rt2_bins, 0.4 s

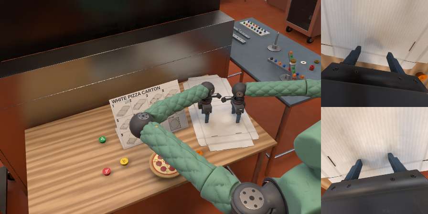R 798 -70 838, 0 0 -100, 99 -11 0, 75. L 817 124 872, -1 0 -100, -100 10 1, 75. Base. Camera -331 587 2023, 75 -12 -65, -22 -97 -6

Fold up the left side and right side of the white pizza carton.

0 128 128 124 128 128 128 81 128 125 100 128 128 127 81 128 128 128
